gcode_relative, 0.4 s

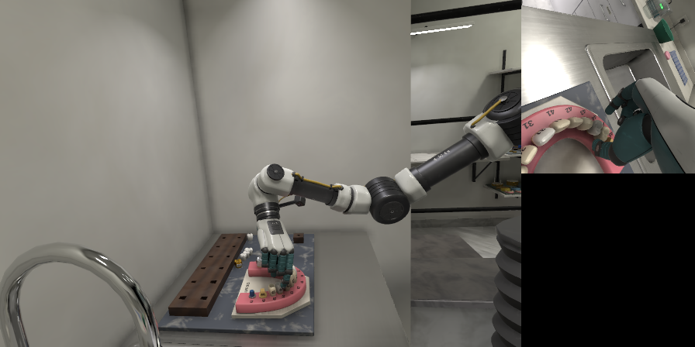R 539 -362 92, 18 0 -98, 0 100 0, 25, tips 15 19 124, 15 75 125, 6 44 72, -10 41 62, -22 39 57. Base. Camera 781 280 486, -32 -93 -19, -94 34 -9

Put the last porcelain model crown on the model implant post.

G91 G1 X-23.4 Y0.0 Z14.8 A-0.3 B1.1 C-14.8 S26.2
M100 (ring) 0.1 1.2 1.9
M100 (little) 0.6 0.8 0.9
